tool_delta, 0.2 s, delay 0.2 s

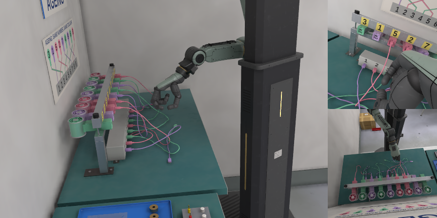R -34 573 1385, -8 95 -31, -100 -8 -1, 4, tips 22 40 128, 24 73 131, 8 53 90, -13 49 80. Base. Camera 713, -3 38 93, 100 7 0

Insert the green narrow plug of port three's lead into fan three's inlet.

R489479508511503471499t500500500i500500500m500499500r500500499 B500500500
